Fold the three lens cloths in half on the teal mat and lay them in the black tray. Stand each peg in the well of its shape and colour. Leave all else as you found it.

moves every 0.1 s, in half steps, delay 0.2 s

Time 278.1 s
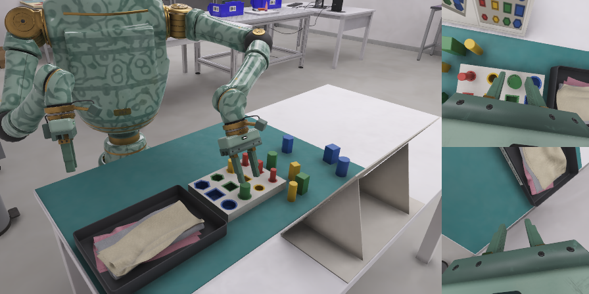C529 R408614431512594468532466412039e349605475 L525628442526590464419500441042e533555526

L573504512506504504500
L575504511506504504500
L573506512506502504500
L568506511506502504500
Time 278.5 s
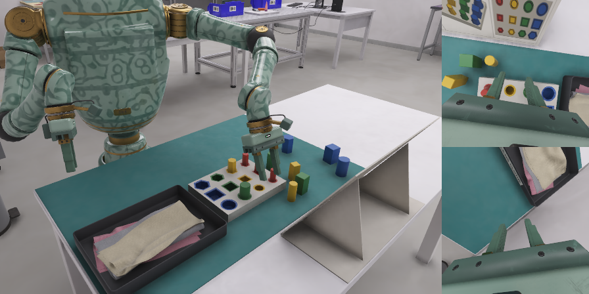C529 R408614431512594468532466412039e349605476 L540628444523592468418500443042e535554530

L554506509503502503500
L537506505
L519502503
L505498502500500500500
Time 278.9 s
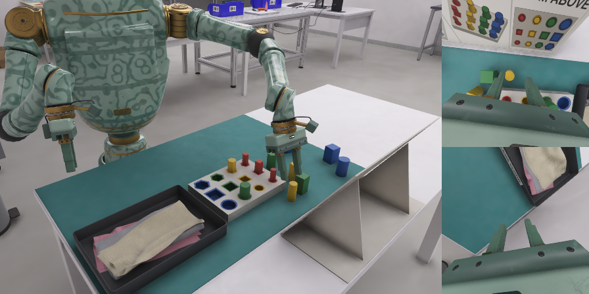C529 R408614431512594468532466412039e349605476 L554629447519594471417500444042e535556531

L501498502
hold
L500500500500500500494
L500504500500494500500
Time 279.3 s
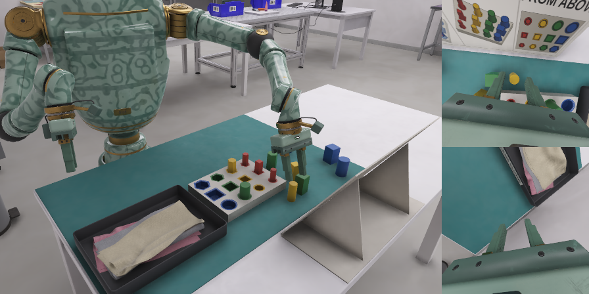C529 R408614431512594468532466412039e349605476 L557630447519594471417500445042e535556531

L500508500500488500500
L500514500500482500500
L501520502500478500500
L501530502500480500500
